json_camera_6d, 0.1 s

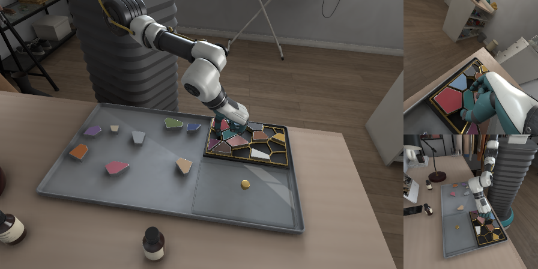R 86 -8 749, -6 71 70, 99 -3 12, 33, tips 15 13 125, 15 79 126, 7 43 73, -10 40 64, -21 39 57. Base. Camera 544, 5 -71 -70
{"arm": {"position": [0.086, -0.008, 0.749], "rotation": [-0.106, -0.699, 0.707, 0.993, -0.034, 0.115], "gripper": 0.033, "thumb": [0.015, 0.013, 0.125], "index": [0.015, 0.079, 0.126], "middle": [0.007, 0.043, 0.073], "ring": [-0.010, 0.040, 0.064], "little": [-0.021, 0.039, 0.057]}, "base": [0.000, 0.000, 0.000]}

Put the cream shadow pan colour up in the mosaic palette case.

{"arm": {"position": [0.087, -0.008, 0.749], "rotation": [-0.106, -0.699, 0.707, 0.993, -0.034, 0.115], "gripper": 0.033, "thumb": [0.015, 0.014, 0.125], "index": [0.015, 0.079, 0.126], "middle": [0.007, 0.043, 0.074], "ring": [-0.010, 0.040, 0.065], "little": [-0.021, 0.039, 0.059]}, "base": [0.000, 0.000, 0.000]}
